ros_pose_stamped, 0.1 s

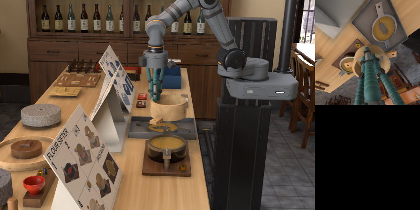R 255 -438 192, -1 0 -100, -100 -1 1, 16. Base. Camera 2037 -394 772, -95 -2 -32, -3 100 2
pose: {position: {x: 0.2547, y: -0.4379, z: 0.1916}, orientation: {x: 0.710, y: -0.704, z: -0.004, w: 0.001}}
gripper: {position: 0.0162}
base: {forward: 0.0000, left: 0.0000, turn_left: 0.000}

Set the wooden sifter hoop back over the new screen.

pose: {position: {x: 0.3057, y: -0.4409, z: 0.1916}, orientation: {x: 0.761, y: -0.649, z: 0.001, w: 0.001}}
gripper: {position: 0.0005}
base: {forward: 0.0002, left: 0.0000, turn_left: 0.000}
